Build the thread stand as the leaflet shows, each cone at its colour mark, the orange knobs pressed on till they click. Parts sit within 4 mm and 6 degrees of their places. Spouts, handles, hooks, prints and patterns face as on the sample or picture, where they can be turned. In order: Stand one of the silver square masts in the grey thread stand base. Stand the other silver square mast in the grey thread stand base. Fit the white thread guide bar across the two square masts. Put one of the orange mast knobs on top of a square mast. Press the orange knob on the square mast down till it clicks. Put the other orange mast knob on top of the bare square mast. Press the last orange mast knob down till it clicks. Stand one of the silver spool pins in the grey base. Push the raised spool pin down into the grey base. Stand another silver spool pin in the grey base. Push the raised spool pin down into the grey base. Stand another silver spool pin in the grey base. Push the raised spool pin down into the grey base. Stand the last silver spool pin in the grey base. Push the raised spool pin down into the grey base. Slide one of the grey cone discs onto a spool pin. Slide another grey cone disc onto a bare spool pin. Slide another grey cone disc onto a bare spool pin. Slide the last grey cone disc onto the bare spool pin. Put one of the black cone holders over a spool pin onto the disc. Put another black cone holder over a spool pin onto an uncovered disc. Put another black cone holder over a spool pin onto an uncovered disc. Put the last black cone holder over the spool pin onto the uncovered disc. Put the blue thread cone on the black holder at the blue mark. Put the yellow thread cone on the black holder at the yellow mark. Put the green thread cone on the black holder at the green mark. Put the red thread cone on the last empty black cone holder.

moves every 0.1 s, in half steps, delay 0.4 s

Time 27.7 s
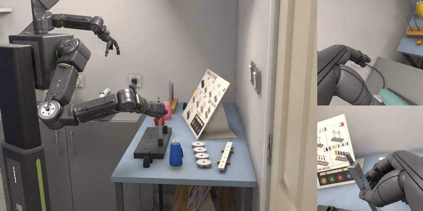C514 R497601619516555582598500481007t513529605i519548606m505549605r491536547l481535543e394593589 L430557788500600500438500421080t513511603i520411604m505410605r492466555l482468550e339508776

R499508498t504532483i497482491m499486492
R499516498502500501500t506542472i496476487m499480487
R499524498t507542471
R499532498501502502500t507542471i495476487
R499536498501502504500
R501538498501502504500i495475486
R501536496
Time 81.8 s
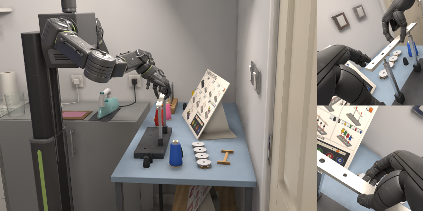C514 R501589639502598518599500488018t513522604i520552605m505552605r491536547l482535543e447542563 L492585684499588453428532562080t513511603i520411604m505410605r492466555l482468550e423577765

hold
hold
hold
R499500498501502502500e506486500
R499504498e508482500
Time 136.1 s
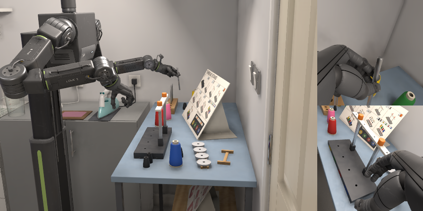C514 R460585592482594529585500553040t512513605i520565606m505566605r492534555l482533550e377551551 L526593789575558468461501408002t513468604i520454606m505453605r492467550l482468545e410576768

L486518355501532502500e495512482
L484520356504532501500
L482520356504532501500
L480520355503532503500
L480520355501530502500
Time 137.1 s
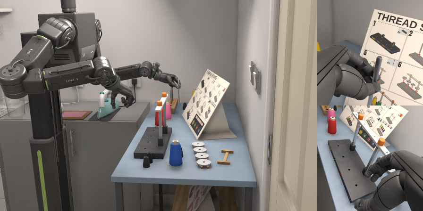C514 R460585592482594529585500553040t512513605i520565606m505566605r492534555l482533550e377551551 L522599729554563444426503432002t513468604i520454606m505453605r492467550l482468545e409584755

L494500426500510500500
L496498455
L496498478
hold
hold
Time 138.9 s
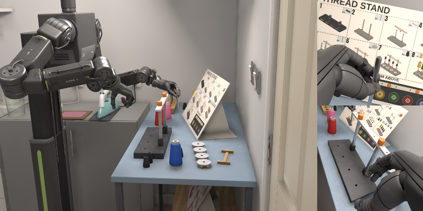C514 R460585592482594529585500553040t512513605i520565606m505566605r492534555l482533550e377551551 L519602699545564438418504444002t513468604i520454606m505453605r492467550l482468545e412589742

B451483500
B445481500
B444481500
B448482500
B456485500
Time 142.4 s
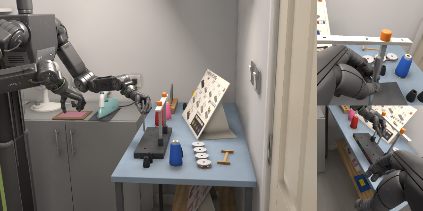C514 R415585583482594529585500553040t512513605i520565606m505566605r492534555l482533550e331551542 L480604627500567426400503503002t513468605i520455605m505453605r492466549l482467544e406581713

hold
hold
hold
hold
L498502499506500500500
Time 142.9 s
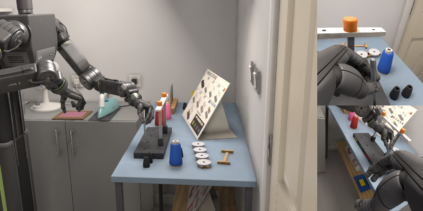C514 R414585583482594529585500553040t512513605i520565606m505566605r492534555l482533550e331551542 L481610615492568427401503513001t513468605i520455605m506453605r491465548l482466544e411578706

L497506495513500499500
L497512489521500500500
L496518484527500499500
L495520486525500499500
L496520491521500500500
L497512495
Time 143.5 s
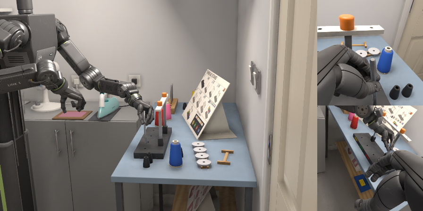C514 R414585583482594529585500553040t512513605i520565606m505566605r492534555l482533550e331551542 L482611614492571430401502513001t514468605i520455605m506453605r491465548l482466544e411578704

hold
Li499503499r500499500
hold
hold
L496498505
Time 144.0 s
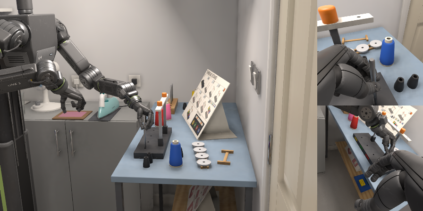C514 R414585583482594529585500553040t512513605i520565606m505566605r492534555l482533550e331551542 L481615612492580441401501514001t514468605i520456605m506453605r491465548l482466544e412576699

hold
L498500508
hold
hold
hold
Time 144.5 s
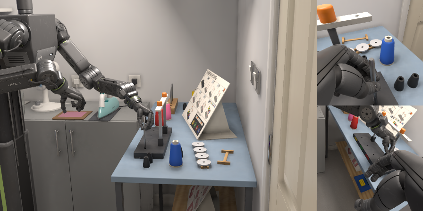C514 R414585583482594529585500553040t512513605i520565606m505566605r492534555l482533550e331551542 L481615612492580441401501514001t514468605i520455605m506453605r491464548l482466544e412576699

L498498501
hold
hold
L499496502
L501496502
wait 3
L498498501502500499500
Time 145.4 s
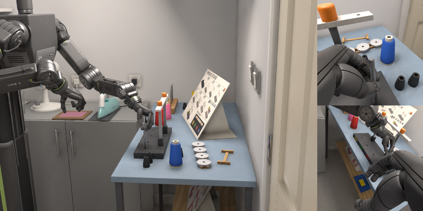C514 R414585583482594529585500553040t512513605i520565606m505566605r492534555l482533550e331551542 L481615613492580441401501514001t514468605i520455605m506453605r491464548l482466544e412576700

hold
L496498499505500497500
L496500499505500497500
L496502499
L498506501
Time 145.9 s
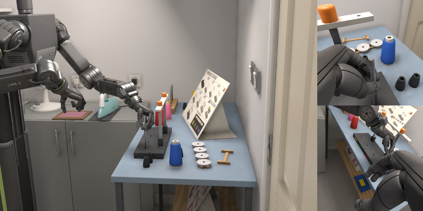C514 R414585583482594529585500553040t512513605i520565606m505566605r492534555l482533550e331551542 L481615613493581442401501514001t514468605i520455605m506453605r491464548l482466544e412576699

L498508501
L497508503
L497506503
Lt499492497i499502499
hold
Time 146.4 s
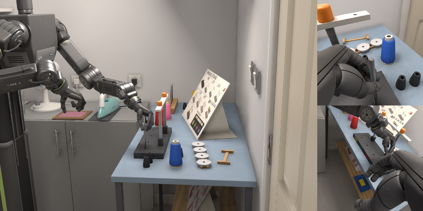C514 R414585583482594529585500553040t512513605i520565606m505566605r492534555l482533550e331551542 L481616612493582443401502514001t514468605i520455605m506453605r491464548l482466544e412576698

hold
hold
L498496501
L498492501
L498488501
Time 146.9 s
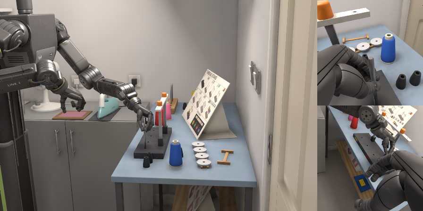C514 R414585583482594529585500553040t512513605i520565606m505566605r492534555l482533550e331551542 L481617612494582443401502514001t514467604i520455605m506453605r491464548l482466544e412576698

L499486502
L499486504
L497488503
hold
hold
hold
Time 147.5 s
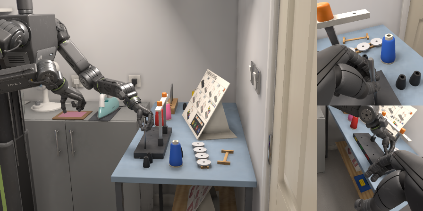C514 R415585583482594529585500553040t512513605i520565606m505566605r492534555l482533550e331551542 L481616612493582444401502514001t513467604i520455605m506452605r491464548l482466544e412576698

L498498501505500495500
L498498499511500491500
L496500499514500487500
L496500499514500487500
hold
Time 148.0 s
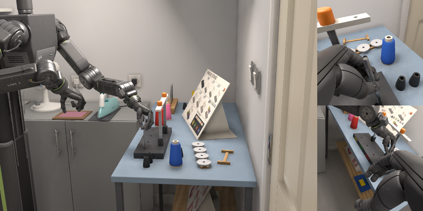C514 R414585583482594529585500553040t512513605i520565606m505566605r492534555l482533550e331551542 L481615612494582444401502514001t513467604i520455605m506452605r491464548l482466544e412576699

L498500501505500495500
hold
hold
hold
L497498503
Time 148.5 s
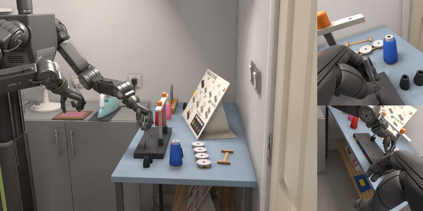C514 R414585583482594529585500553040t512513605i520565606m505566605r492534555l482533550e331551542 L481615612500587451401508514001t513467604i520455605m506452605r491464548l482466544e412576697

L496500505
Lt499494498m499505498
hold
L497502503
L498504501
L498508501
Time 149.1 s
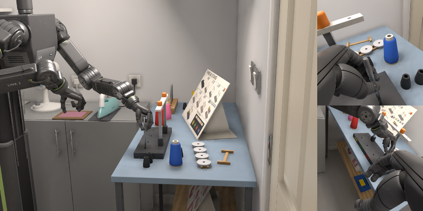C514 R414585583482594529585500553040t512513605i520565606m505566605r492534555l482533550e331551542 L481616612500587451401508514001t513467604i520455605m505452605r491464548l482466544e411577697

L499508502
hold
hold
hold
L497498503
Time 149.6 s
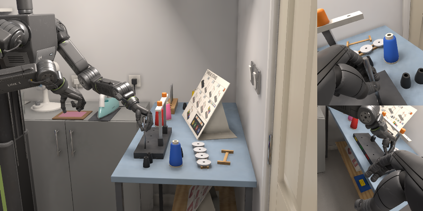C514 R414585583482594529585500553040t512513605i520565606m505566605r492534555l482533550e331551542 L481617612500587451401508514000t513467604i520455605m505453605r491464548l482466544e411577697

L497494503
L497490503
L498486501
hold
hold
hold
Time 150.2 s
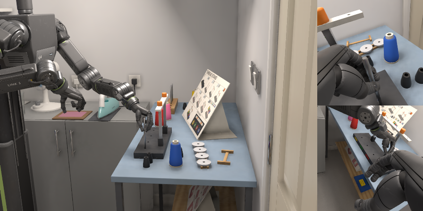C514 R415585583482594529585500553040t512513605i520565606m505566605r492534555l482533550e331551542 L481617612500587451401508514000t513467604i520455605m505453605r491464548l482466544e411577697

hold
hold
hold
L500496500505500497500e513490499
L500494500511500497500e518484497
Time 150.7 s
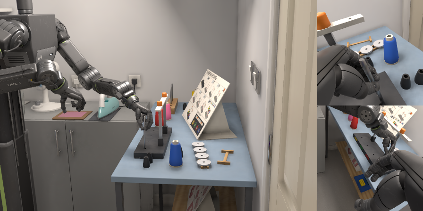C514 R414585583482594529585500553040t512513605i520565606m505566605r492534555l482533550e331551542 L481615612500587451401508514000t513467604i520455605m505453606r491464548l482466544e411577697

L500496500514500494500
L498500499514500494500e517484492
L498502499512500495500
L498500499
hold
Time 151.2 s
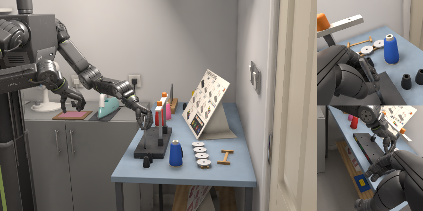C514 R414585583482594529585500553040t512513605i520565606m505566605r492534555l482533550e331551542 L481615612502589455401509515000t513467604i520455605m505453606r491464548l482466544e413575697

hold
hold
hold
L497500503
L497504503
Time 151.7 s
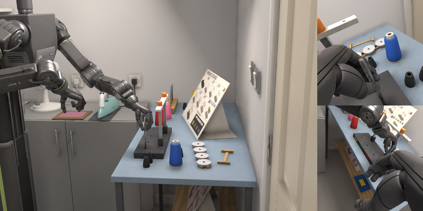C514 R414585583482594529585500553040t512513605i520565606m505566605r492534555l482533550e331551542 L481616612503592460402510515000t513467604i520455605m505453606r491464548l482466544e414574696

L497508503e508496502
L497508503i500501500m500506497e512492503
L497508503e513492504
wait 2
L499504502
hold
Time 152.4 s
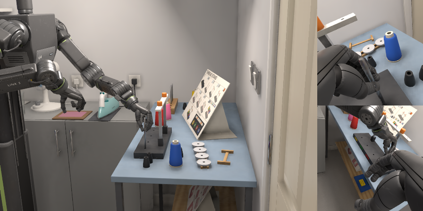C514 R414585583482594529585500553040t512513605i520565606m505566605r492534555l482533550e331551542 L481617612504592460402510515000t513467604i520455605m505453605r491464548l482466544e416573697

hold
hold
L499496504
L497492503
L499488502
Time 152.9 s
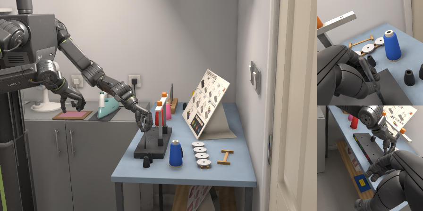C514 R414585583482594529585500553040t512513605i520565606m505566605r492534555l482533550e331551542 L481617612504592460402510515000t513467604i520455605m505453605r491464548l482466544e416573697

L498486501
L498486501
hold
hold
hold
hold
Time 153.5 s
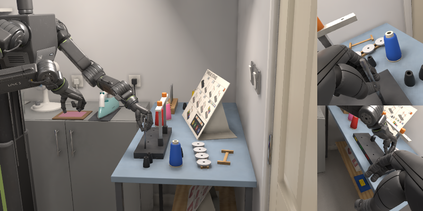C514 R415585583482594529585500553040t512513605i520565606m505566605r492534555l482533550e331551542 L481616612503592460402510515001t513467604i520455605m505454605r491464548l482466544e416573698

L499494502499500504500
L501494502498500508500
L503494505499500512500
L503496505499500512500
hold
hold
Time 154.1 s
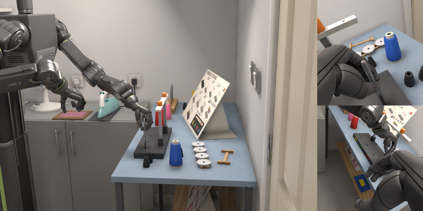C514 R415585583482594529585500553040t512513605i520565606m505566605r492534555l482533550e331551542 L481616612502592460402509515001t512467604i520455605m505454605r491464548l482466544e417572697

L497496503499500502500
hold
hold
hold
L499494502499500504500
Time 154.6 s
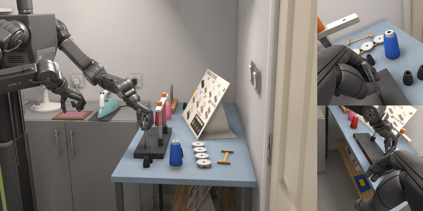C514 R415585583482594529585500553040t512513605i520565606m505566605r492534555l482533550e331551542 L482616612497591459401503515001t512468604i520455605m505453605r491464548l482466544e418571697

L499494502500500506500
L499496502500500508500
L499498504500500508500
L499498504500500506500
hold
Lt501493497m500504498
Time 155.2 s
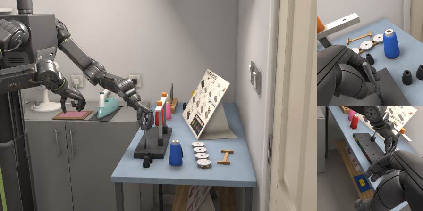C514 R415585583482594529585500553040t512513605i520565606m505566605r492534555l482533550e331551542 L482615612494591459401500515001t512468604i520455605m505453605r491464548l482466544e418570696

hold
hold
L498498501499500504500
L498498501500500506500
L498498501500500508500e512486495
L498498501500500508500e513484497
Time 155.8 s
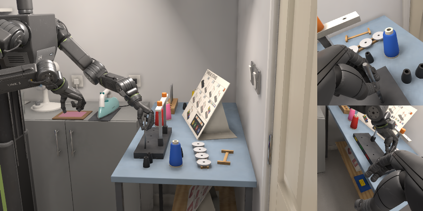C514 R415585583482594529585500553040t512513605i520565606m505566605r492534555l482533550e331551542 L482615612491591460401497515001t513467604i520455605m505453605r491464548l482466544e419570696

hold
L497498503
hold
hold
hold
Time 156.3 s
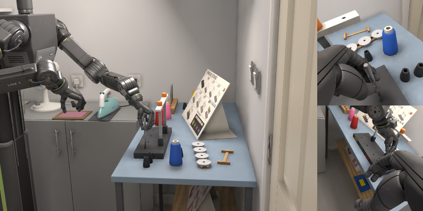C514 R415585583482594529585500553040t512513605i520565606m505566605r492534555l482533550e331551542 L482615612487591460401493515001t513468604i520455605m505453605r491464548l482466544e421568696

L497500503501502504500
L499500504500500506500e511488497
L499500504500500508500e515484498
L499500504500500508500e515482498
hold
L499500504499500504500
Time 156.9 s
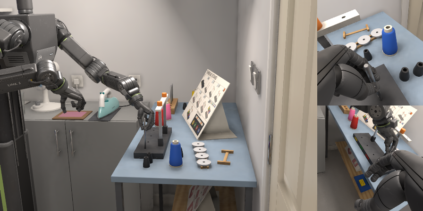C514 R414585583482594529585500553040t512513605i520565606m505566605r492534555l482533550e331551542 L481616612485590460402491515001t513468604i520455605m505452605r491464548l482466544e421567696

hold
hold
hold
L496498501
L494498500
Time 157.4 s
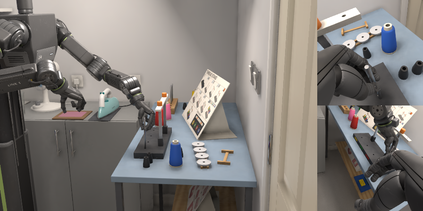C514 R414585583482594529585500553040t512513605i520565606m505566605r492534555l482533550e331551542 L481616612482590460402487515001t513468604i520455605m505452605r491464548l482466544e423565696

hold
L493498502
L495498503
hold
hold
L499498502t501493499m500506498
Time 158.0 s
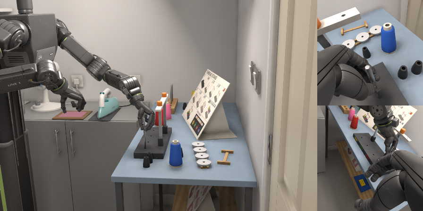C514 R415585583482594529585500553040t512513605i520565606m505566605r492534555l482533550e331551542 L481616612482590459402487515001t513468604i520455605m505452605r491464548l482466544e423565696

L501496502
hold
hold
L499496502
hold
hold
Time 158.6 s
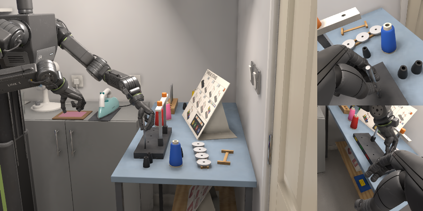C514 R414585583482594529585500553040t512513605i520565606m505566605r492534555l482533550e331551542 L481616612482590460402487515001t513468605i520455605m506452606r491464548l482466544e423565696

hold
hold
L498496501
hold
L497494503
hold
L497496503
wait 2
L499494502
L500492500
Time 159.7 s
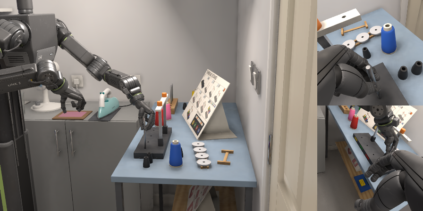C514 R415585583482594529585500553040t512513605i520565606m505566605r492534555l482533550e331551542 L481615612482590459402487515002t513468605i520455605m506452606r491464548l482466544e423565696

Lt502493497m499507496
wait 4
L498496506499500502500
L498496506499500504500
L498496508498500508500
L498496506496500507500
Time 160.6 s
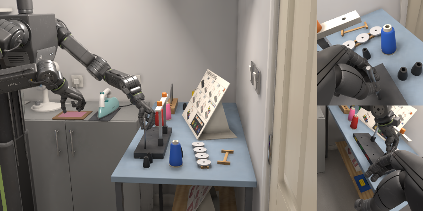C514 R415585583482594529585500553040t512513605i520565606m505566605r492534555l482533550e331551542 L482615611482590459402487515001t513468604i520455605m505453605r491464548l482466544e423565695

L498496506
hold
hold
hold
L493496502
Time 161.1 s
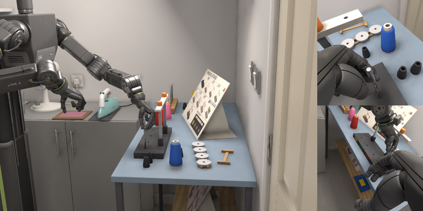C514 R415585583482594529585500553040t512513605i520565606m505566605r492534555l482533550e331551542 L482615612479588458403484515002t513468604i520455605m505452605r491464548l482466544e424564696

L491496502
L491496502m500506498
hold
L495496503
hold
hold
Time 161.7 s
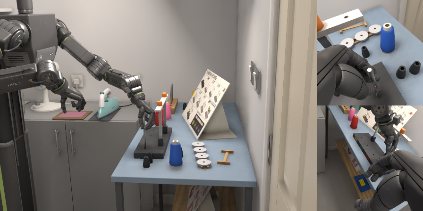C514 R415585583482594529585500553040t512513605i520565606m505566605r492534555l482533550e331551542 L481615612478588458403484516002t513468604i520455605m505452605r491464548l482466544e423565696

L499496504501500504500
L501496504502500509500
L503496503501500511500
L503496503501500511500e514478487
hold
L499496504501500504500
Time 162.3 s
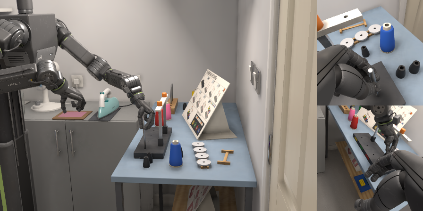C514 R415585583482594529585500553040t512513605i520565606m505566605r492534555l482533550e331551542 L481615612477588458403482515002t514468604i520455605m506452606r491464548l482466544e424564696

L499496504
Lt500492498m499506497
hold
hold
L499496502
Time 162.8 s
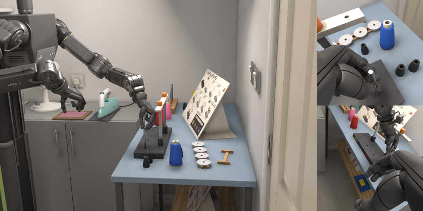C514 R415585583482594529585500553040t512513605i520565606m505566605r492534555l482533550e331551542 L481614612473587459404477515002t514468604i520455605m506452606r491464548l482466544e425562695

L501496502e509490498
hold
Lm500508496
hold
hold
L499494504
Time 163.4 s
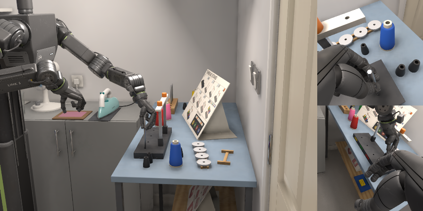C514 R415585583482594529585500553040t512513605i520565606m505566605r492534555l482533550e331551542 L482614612472587459404477515002t513468605i520455605m505452606r491464548l482466544e426561694

L501492504
hold
hold
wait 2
L496494505
L494494507
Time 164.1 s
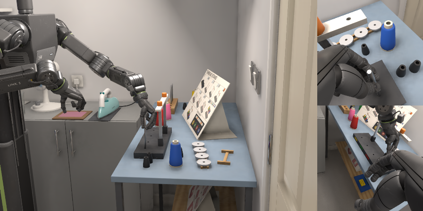C514 R415585583482594529585500553040t512513605i520565606m505566605r492534555l482533550e331551542 L482614612472587459404477515002t513468605i520455605m505452606r491464548l482466544e426560695

hold
hold
hold
hold
L498496501502500501500
L496496501504500501500t502492498m499507497
